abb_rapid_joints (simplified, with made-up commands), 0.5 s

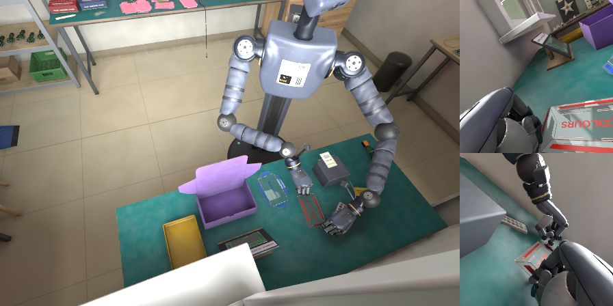R joints 41 8 -74 90 6 -48 45, 506 161 794, 24 25 -94, 72 61 34, 0, tips 21 44 80, 17 51 125, 6 44 74, -10 41 66, -22 39 60. L joints 50 45 -65 64 123 -31 -57, 652 243 791, 17 -35 -92, -75 56 -35, 0, tips 22 -44 80, 17 -48 124, 6 -44 74, -10 -40 66, -22 -39 60. Torso joints 673. Base. Camera 1010 -159 1784, -54 -5 -84, -18 98 6
T_ROB_R: MoveAbsJ [41.1,8.1,-73.7,90.1,6.4,-47.5,45.3], v10, fine, tool0;
T_ROB_R: g_MoveTo 0.0;
T_ROB_R: Set_thumb [20.9,44.0,80.3];
T_ROB_R: Set_index [16.7,50.9,125.4];
T_ROB_R: Set_middle [6.1,43.7,74.5];
T_ROB_R: Set_ring [-10.2,40.7,66.0];
T_ROB_R: Set_little [-22.2,38.7,59.8];
T_ROB_L: MoveAbsJ [50.1,45.3,-65.3,64.4,123.1,-31.5,-56.8], v10, fine, tool0;
T_ROB_L: g_MoveTo 0.0;
T_ROB_L: Set_thumb [21.5,-43.8,80.5];
T_ROB_L: Set_index [17.2,-47.6,124.4];
T_ROB_L: Set_middle [5.8,-43.7,74.4];
T_ROB_L: Set_ring [-9.9,-40.5,66.2];
T_ROB_L: Set_little [-22.2,-38.7,59.8];
Set_torso [673.5];
Set_base [0.0,0.0,0.0];

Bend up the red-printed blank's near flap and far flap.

T_ROB_R: MoveAbsJ [38.6,11.5,-73.0,93.4,4.9,-42.0,47.5], v40, fine, tool0;
T_ROB_R: Set_thumb [21.4,44.1,80.5];
T_ROB_R: Set_index [17.0,49.7,125.1];
T_ROB_R: Set_middle [6.1,43.5,74.8];
T_ROB_R: Set_ring [-10.3,40.7,65.9];
T_ROB_R: Set_little [-22.5,39.0,59.2];
T_ROB_L: MoveAbsJ [49.5,44.1,-65.3,62.0,123.2,-32.2,-58.2], v20, fine, tool0;
T_ROB_L: Set_thumb [21.5,-43.9,80.6];
T_ROB_L: Set_index [17.1,-47.3,124.7];
T_ROB_L: Set_middle [5.8,-43.7,74.3];
T_ROB_L: Set_ring [-9.9,-40.7,66.6];
T_ROB_L: Set_little [-22.5,-39.0,59.2];
Set_torso [674.5];
